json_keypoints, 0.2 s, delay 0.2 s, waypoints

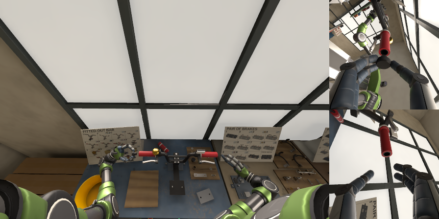R 411 -390 996, 59 73 35, -49 -2 87, 43, tips 0 -31 146, 12 29 147, -12 29 146. L 423 207 1013, -20 -92 34, 87 0 50, 24, tips 0 21 145, 12 -22 147, -12 -20 147. Base. Camera 115 0 1703, 72 1 -69, 1 -100 0
{"right": {"points": [340.8, -477.2, 954.9, 426.7, -388.8, 968.8, 396.1, -390.2, 1024.0], "thumb": [0.0, -30.8, 145.7], "index": [11.5, 29.3, 146.7], "middle": [-11.5, 29.4, 146.5]}, "left": {"points": [446.6, 317.7, 971.7, 442.2, 207.4, 1023.7, 404.0, 207.4, 1001.6], "thumb": [0.0, 20.7, 144.7], "index": [11.5, -21.5, 146.5], "middle": [-11.5, -19.7, 146.5]}, "base": [0.0, 0.0, 0.000]}

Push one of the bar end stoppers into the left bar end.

{"right": {"points": [341.2, -477.8, 955.2, 427.0, -389.1, 968.9, 395.7, -390.0, 1024.0], "thumb": [0.0, -31.2, 145.6], "index": [11.5, 29.7, 146.8], "middle": [-11.5, 29.3, 146.3]}, "left": {"points": [447.8, 303.6, 978.9, 435.8, 191.3, 1021.9, 410.5, 192.2, 1007.3], "thumb": [0.0, 5.6, 138.9], "index": [11.5, -8.2, 142.2], "middle": [-11.5, -7.7, 142.3]}}
